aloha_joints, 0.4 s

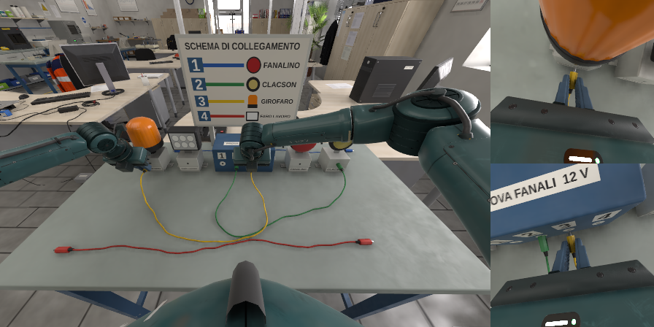R joints 100 13 -112 88 -109 65 -97, 561 -20 55, 47 -1 -88, -1 -100 1, 13. L joints 82 65 -88 97 69 -62 37, 560 366 55, 47 1 -88, 1 -100 -1, 13. Torso joints 362. Base. Head 0 40. Camera 114 0 450, 77 0 -64, 0 -100 0
[1.424, 1.139, -1.531, 1.685, 1.206, -1.083, 0.642, 0.11, 1.744, 0.228, -1.954, 1.536, -1.896, 1.136, -1.692, 0.11, 0.362, 0.000, 0.000, 0.000, 0.003, 0.699]

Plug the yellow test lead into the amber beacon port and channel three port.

[1.421, 1.077, -1.521, 1.584, 1.225, -1.077, 0.597, 0.00, 1.722, 0.202, -1.947, 1.429, -1.871, 1.114, -1.772, 0.00, 0.362, -0.001, 0.000, 0.000, 0.003, 0.699]
